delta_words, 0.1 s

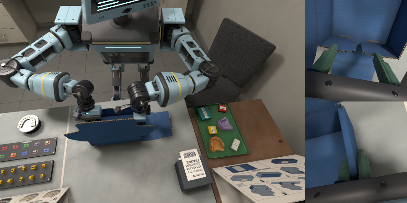R -258 759 315, 5 86 -52, -99 0 -10, 9. L -32 703 342, 0 100 -1, -6 1 100, 71. Base. Camera 1607, 3 84 54, 100 -4 0

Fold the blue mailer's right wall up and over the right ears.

R left 1 down 19 near 2 tipaway 1 cw 1 close 3 L down 9 tipaway 1 open 1 B500500500
